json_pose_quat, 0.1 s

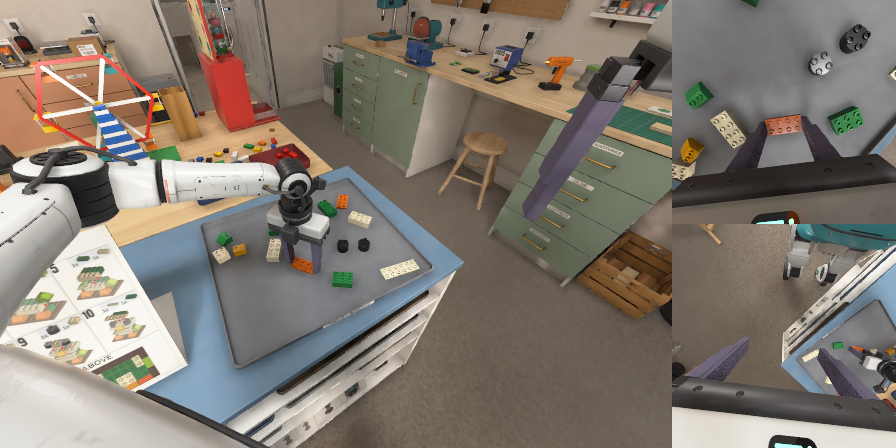R 410 -162 1188, 0 0 -100, 0 100 0, 128. L 502 243 819, 0 0 -100, -5 -100 0, 63. Base. Head 20 45. Camera 146 28 1368, 66 24 -71, 34 -94 0
{"right": {"position": [0.410, -0.162, 1.188], "rotation": [0.000, 0.000, 1.000, 0.000], "gripper": 0.128}, "left": {"position": [0.502, 0.243, 0.819], "rotation": [0.000, 1.000, -0.027, 0.000], "gripper": 0.063}, "base": [0.000, 0.000, 0.000], "head": [0.348, 0.787]}

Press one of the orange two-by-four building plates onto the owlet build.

{"left": {"position": [0.502, 0.243, 0.822], "gripper": 0.053}, "head": [0.345, 0.786]}
